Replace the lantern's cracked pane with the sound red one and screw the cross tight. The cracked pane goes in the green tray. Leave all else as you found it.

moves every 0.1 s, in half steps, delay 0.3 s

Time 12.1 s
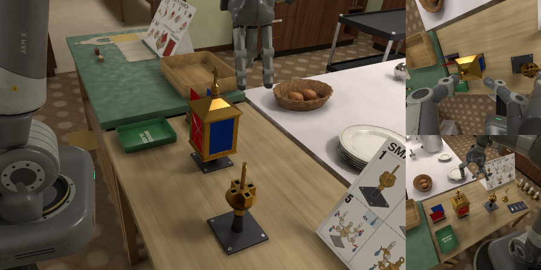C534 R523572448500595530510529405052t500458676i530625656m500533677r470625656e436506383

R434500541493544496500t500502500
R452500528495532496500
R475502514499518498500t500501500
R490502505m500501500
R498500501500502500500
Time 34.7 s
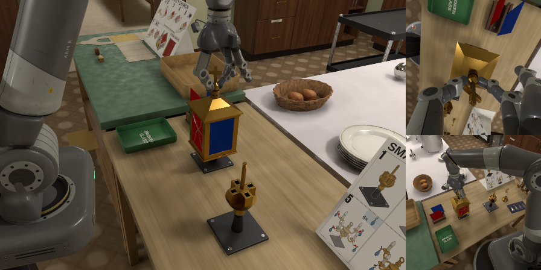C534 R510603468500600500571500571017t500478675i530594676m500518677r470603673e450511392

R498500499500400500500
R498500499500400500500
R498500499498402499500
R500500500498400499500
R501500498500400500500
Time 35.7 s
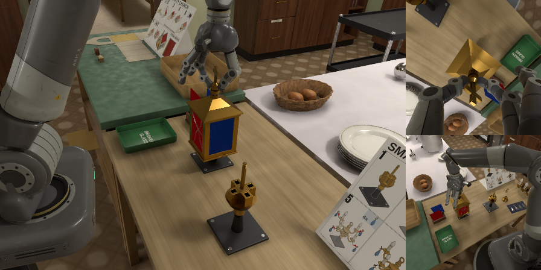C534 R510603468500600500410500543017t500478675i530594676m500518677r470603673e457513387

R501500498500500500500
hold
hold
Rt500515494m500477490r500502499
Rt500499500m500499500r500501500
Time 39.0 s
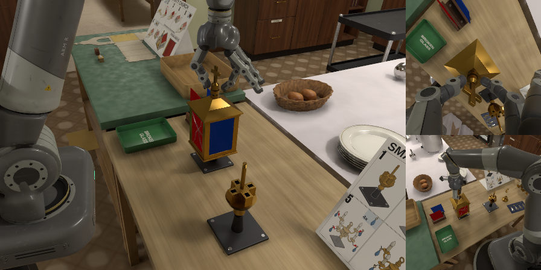C534 R510603467500600499594500466029t500473675i530623659m500525678r470624657e448511395

R500500500500600500500
R500500500500598500500
R498498499500598500500
R498500499500598500500
R499500502501596498500
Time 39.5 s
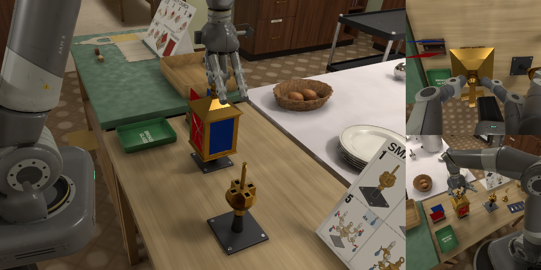C534 R510603467500600500526500403029t500473675i530623659m500525678r470624657e446511396

R500500500501588498500
R498500499500566500500
R500500500500532500500
R500500500500508500500
hold
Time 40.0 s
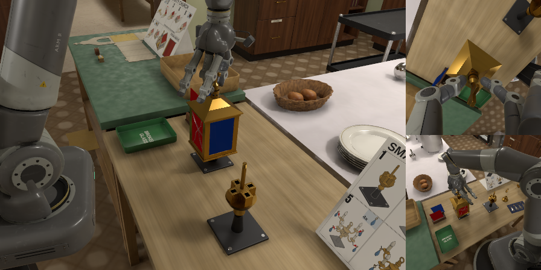C534 R510603467500600500442500419029t500473675i530623659m500525678r470624657e444510397

hold
Rt500504500m500496500
hold
Rm500496500
Rt500504500m500496500
Rt500499500m500496500
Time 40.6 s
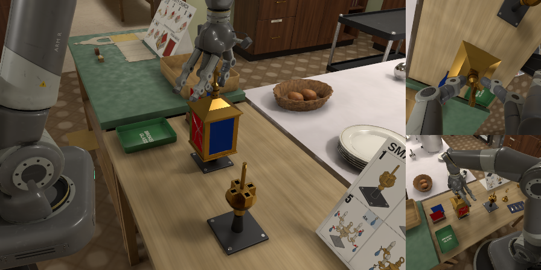C534 R510603467500600500435500424028t500474675i530623659m500525678r470624657e443510398

Rm500496500
Rt500508498i500500499m500488496r500498502
Rt500521492i500497502m500472487r500494505
Rt500530486i500494505m500459475r500493506
Rt500529486i500494505m500458475r500492506
R500498500500488500500t500529486i500495504m500457475r500492506
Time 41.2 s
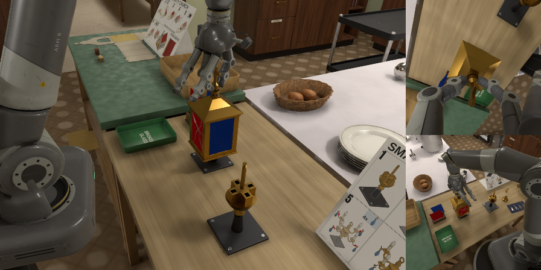C534 R510603467500600500435500424019t500476676i530622659m500519678r470624657e443510398

R500498500500458500500i500496503m500458475r500492506
R501498498500430500500i500496503r500492505
R501498498500412500500r500492505
R501498498500402500500i500498502r500492505
R501498498500400500500r500492505
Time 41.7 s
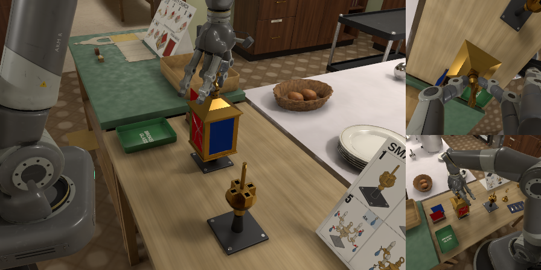C534 R510603467500600500447500415015t500479675i530612668m500518677r470613666e444510398

R501498498500400500500r500492504
R501498498500402500500i500497502
R501498498500402500500i500496502r500496502
R501498498500400500500r500497501
R501498498499400502500e513502489
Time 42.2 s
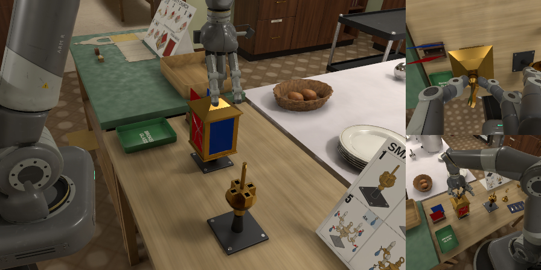C534 R510603467500600499535499406015t500479675i530608670m500517677r470600674e446511396

R502498499499402502500i500496502r500498501
R502498499500400500500
R500496500500400500500i500495502
R500498500499402502500
R502498501499402502500i500496502
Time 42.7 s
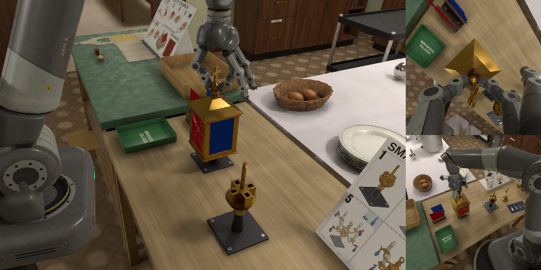C534 R510603468500600499597500475015t500479675i530603673m500517677r470595676e448511394

R501496498502400501500i500496502
R501498498502400501500
R500498500500402500500
R500498500498402499500
R500498500500400500500
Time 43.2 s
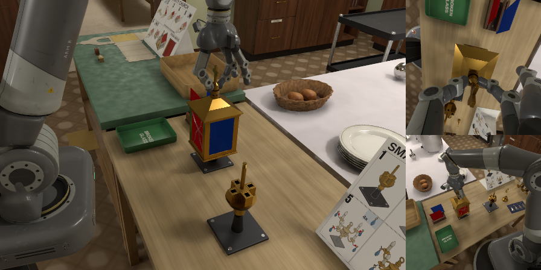C534 R510603468500600500576500566015t500479675i530596676m500517677r470595676e450511392

R500498500499400502500e518504487
R500498500499400502500
R500498500500402500500
R500496500500402500500
R500498500500400500500
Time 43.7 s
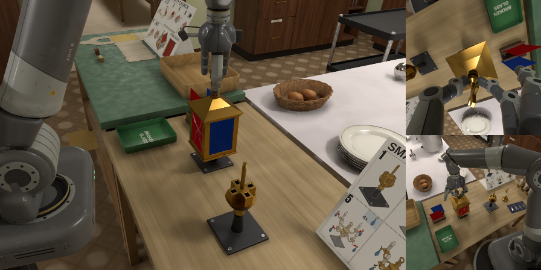C534 R510603468500600500490500599015t500479675i530595677m500517677r470595676e453512390

R500498500500402500500
R500496500498412499500
R500498500498428499500
R500498500500458500500
hold
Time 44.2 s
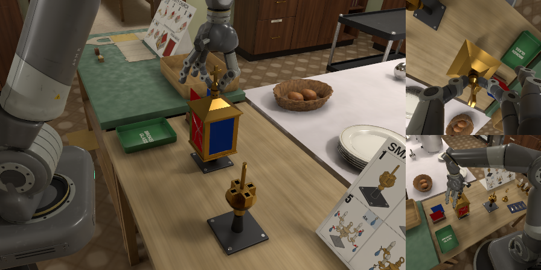C534 R510603468500600500413500549015t500479675i530595677m500518677r470595676e457513387

hold
hold
hold
R500496500
hold
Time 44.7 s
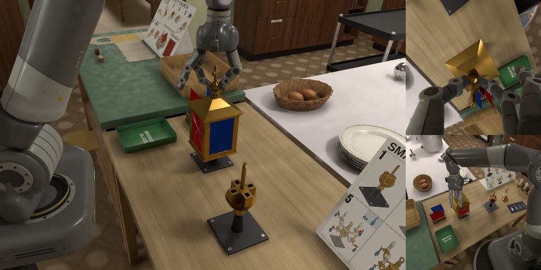C534 R510603467500600500401500516015t500479675i530595677m500518677r470595676e458513386

hold
Rt500521491m500469485
Rt500506498m500490497
Rt500499500m500501500
R500496500t500498500m500502500
Rt500497499m500502499
Rt500497499m500502499
Rt500497500
Rt500499500i500502499m500503500r500502499
R500500500500508500500t500499501i500516492r500516492
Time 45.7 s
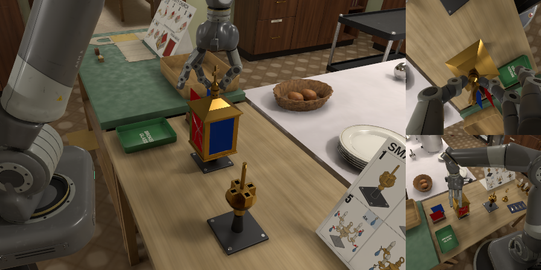C534 R510602468500600500401500517022t500476675i530595677m500521677r470595676e458513386

R500500500500536500500t500498501i500520488m500503501r500519489
R500500500500566500500i500520487r500516490
R500500500500586500500i500514489r500512491
R500498500501596498500i500510492r500512491
R500498500501598498500i500505496r500509493
R500500500500598500500r500505495
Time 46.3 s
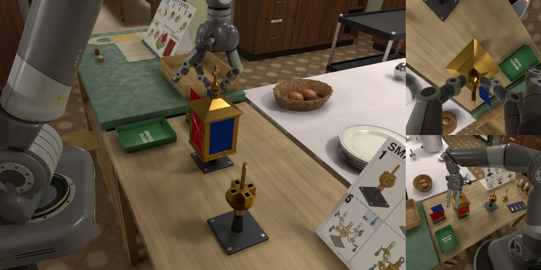C534 R510602468500600500409500542028t500473676i530614666m500525678r470612667e457513387

R500500500500600500500r500502498
R501498498500600500500i500502498r500501499
R501498498500598500500e495500503
R502500499500598500500r500504496
R502500499500600500500
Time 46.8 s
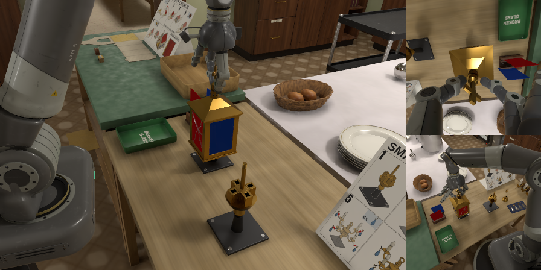C534 R510602468500600499482501598029t500473676i530624658m500525678r470622660e453512390

R500498500501600498500
R498500499501598498500r500503497
R500500500500598500500r500503497
R500498500500598500500
R501498498500598500500
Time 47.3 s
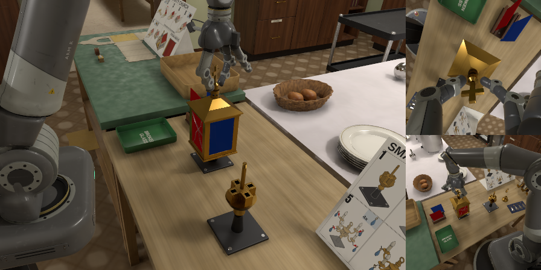C534 R510602468500600499570500571029t500473676i530625657m500525678r470622660e451511392

R501500498501600498500r500503497
R500500500501600498500
R498500499500598500500
R498500499500598500500r500503497
R500500500501598498500
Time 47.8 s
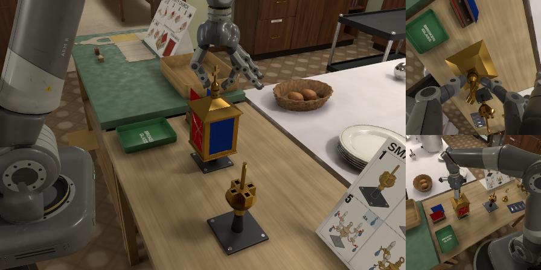C534 R510602467500600499599500483029t500473676i530625657m500525678r470620661e448511394

R500498500501598498500r500503497
R498498499500600500500r500503497
R498500499500600500500r500506494
R500500500501598498500
R500498500501598498500
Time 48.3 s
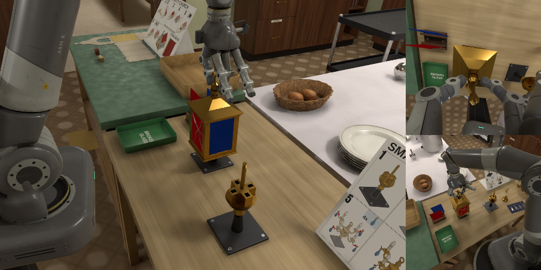C534 R510602467500600499543499410029t500473676i530625657m500525678r470618662e446510396

R500498500500590500500
R500500500500578500500
R500500500500548500500
hold
hold
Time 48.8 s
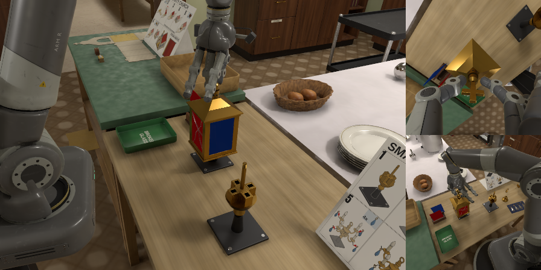C534 R510602467500600500453500412029t500473676i530625657m500525678r470619662e443510398

hold
hold
hold
R501502498
hold
hold
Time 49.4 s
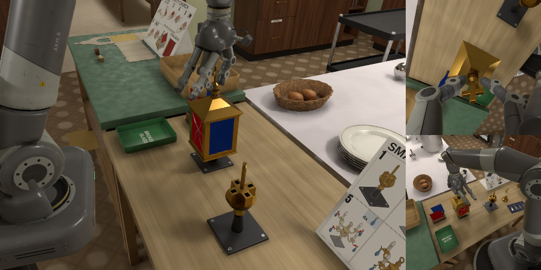C534 R510602467500600500435500424029t500473676i530625657m500525678r470619662e443510398

hold
Rt500505500m500495500
hold
Rm500495500
Rt500501500m500495500
R498500499t500499500m500495500
Rt500505499i500499501m500493498
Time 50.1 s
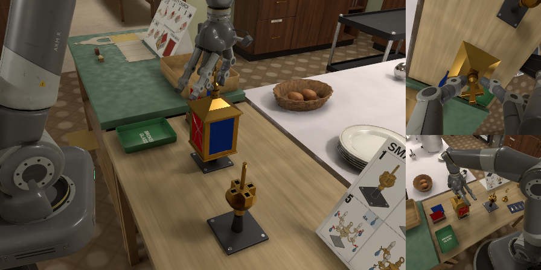C534 R510602467500600500435500424023t500476676i530625657m500522678r470619662e443510398

Rt500517494i500494505m500477490r500503498
Rt500528488i500493506m500463479r500499501
R500500500500486500500t500530485i500492506m500458474r500495504
R500500500500456500500t500531485i500492506m500457474r500492506
R500498500500428500500i500492506r500492506e509500490
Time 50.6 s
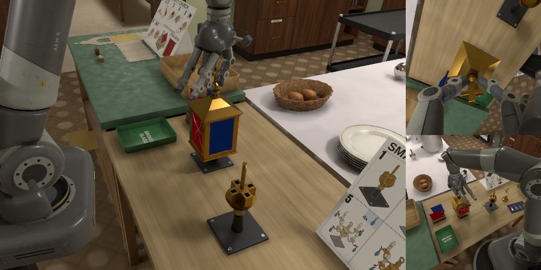C534 R510602467500600500435500424018t500477676i530623658m500518678r470619662e443510398

R498498499500412500500t500530486i500492505r500494504
R498498499502406501500i500492505r500494504
R498498499500402500500i500492505r500495503
R498498499500402500500i500492505m500457475r500495503
R500498500500402500500i500492505r500495503
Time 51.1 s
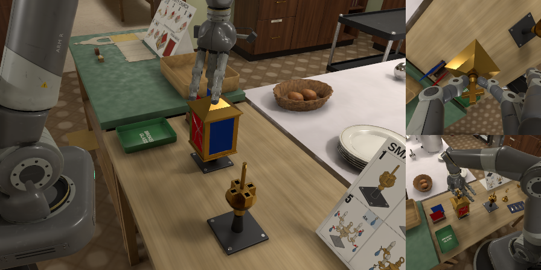C534 R510602467500600500479500402015t500479675i530611668m500517677r470611668e445510397

R500498500500402500500
R498498499499404502500r500496502
R500500500499404502500
R500500500502402501500
R500498500502402501500r500497501
